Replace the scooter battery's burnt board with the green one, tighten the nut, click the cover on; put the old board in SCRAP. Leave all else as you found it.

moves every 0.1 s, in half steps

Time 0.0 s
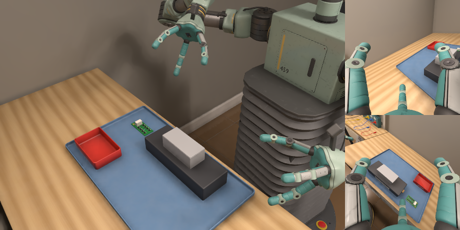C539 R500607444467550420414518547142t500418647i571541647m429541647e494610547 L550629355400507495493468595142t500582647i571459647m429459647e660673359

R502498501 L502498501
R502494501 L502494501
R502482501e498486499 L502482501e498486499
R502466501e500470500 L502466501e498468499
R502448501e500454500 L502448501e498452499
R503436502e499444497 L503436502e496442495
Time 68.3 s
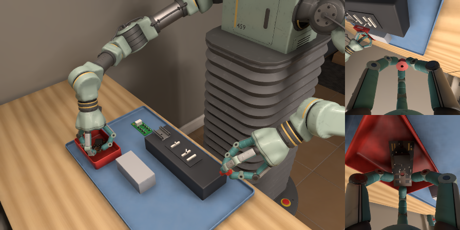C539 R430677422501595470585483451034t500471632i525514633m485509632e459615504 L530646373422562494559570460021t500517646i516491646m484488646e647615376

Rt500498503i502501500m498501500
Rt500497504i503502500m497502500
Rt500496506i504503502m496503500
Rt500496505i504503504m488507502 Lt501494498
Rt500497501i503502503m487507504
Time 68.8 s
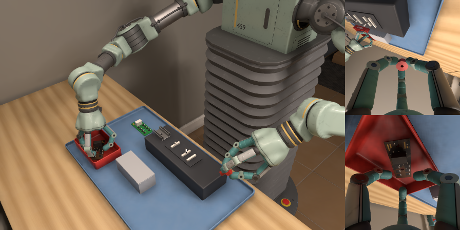C539 R430677421501595470585484451044t500466639i529517635m480512633e459615504 L530646373422562494559570460021t500517646i516491646m484488646e647615376

Rt500500497
Rt500500497
R500494503t500500498
R500482503
R502468504t500499500i501500501m498501501
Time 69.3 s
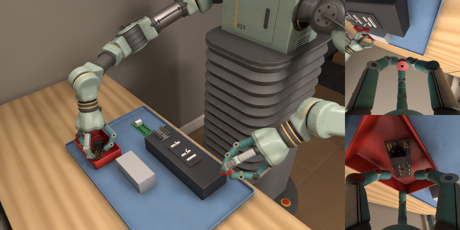C539 R430677421501595470585484451053t500466636i530518636m470517636e459615504 L530646373422562494559570460022t500518647i516491646m484488646e647615376

R506448508502498501500t500498501e492482503
R515436513504494501500i501500501
R533444529507482504500t500499501m499501501
R553462549512470505500
R571482564515462505500
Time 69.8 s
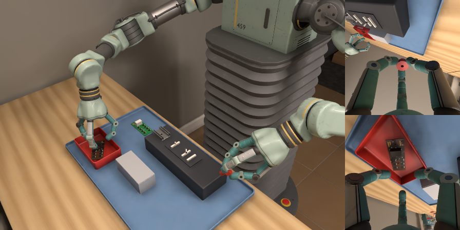C539 R434667425501596473589487457057t500464638i532518637m468518638e455611508 L530646373422562494559570460022t500518647i516491646m484488646e647615376

R579494571517458504500
R582500574519456506500
R585500573519454506500
R585500573519454506500
R585500573519454506500 Lt501493497i487504494m515508492
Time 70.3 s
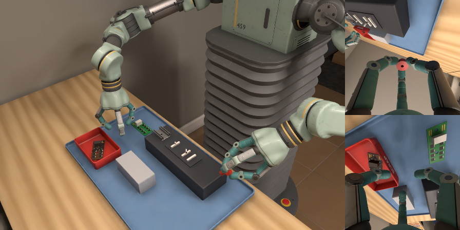C539 R451667440503599486599495486057t500464638i532518637m468519638e452608519 L530646373422562494559570460022t500518647i516491646m484488646e647615376

R582500574519456506500
R580502572519458506500
R567512561516464506500
R553524546512472505500
R532532528
